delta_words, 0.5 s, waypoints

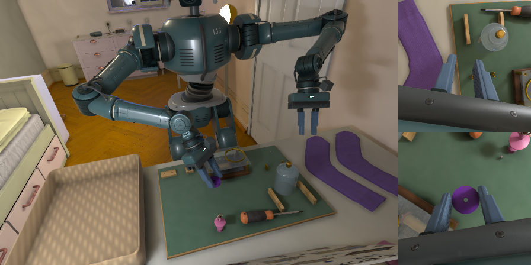R 14 507 505, 42 86 -28, -56 0 -83, 40. L 320 406 594, -4 87 -50, -100 0 8, 26. Base. Camera 590, -4 55 84, 100 7 0

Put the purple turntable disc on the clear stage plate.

R right 61 up 46 away 98 ccw 5 close 10 L right 0
